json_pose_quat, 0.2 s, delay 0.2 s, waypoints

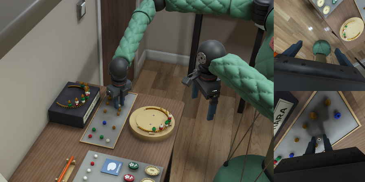R 783 -222 820, 0 0 -100, -91 -41 0, 25. L 608 206 1121, 0 0 -100, 0 -100 0, 110. Base. Camera 1145 1067 1948, -26 -74 -62, -95 31 3
{"right": {"position": [0.783, -0.222, 0.820], "rotation": [0.001, 0.841, -0.542, 0.001], "gripper": 0.025}, "left": {"position": [0.608, 0.206, 1.121], "rotation": [0.001, -1.000, 0.000, 0.001], "gripper": 0.110}, "base": [0.000, 0.000, 0.000]}

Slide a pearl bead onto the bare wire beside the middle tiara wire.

{"right": {"position": [0.784, -0.222, 0.821], "gripper": 0.013}, "left": {"position": [0.608, 0.206, 1.120], "rotation": [0.001, -1.000, 0.000, 0.000]}}
